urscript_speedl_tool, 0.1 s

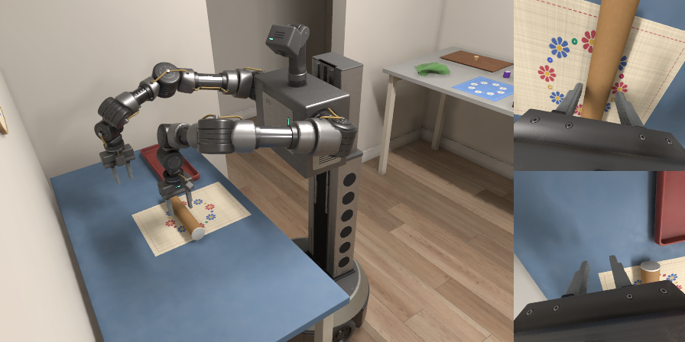R -550 816 1259, 1 100 0, 85 0 52, 37. L -328 875 1136, 0 100 0, -85 0 -52, 60. Base. Camera 923, -4 54 84, 100 7 0

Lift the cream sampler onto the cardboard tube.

speedl(in_tool([-0.034, -0.005, 0.022, 0.00, 0.00, 0.00]), a=5) # right
rq_move(169) # right
speedl(in_tool([0.051, 0.040, -0.059, 0.00, 0.00, 0.00]), a=5) # left
rq_move(172) # left
set_base([0.000, 0.000, 0.00])
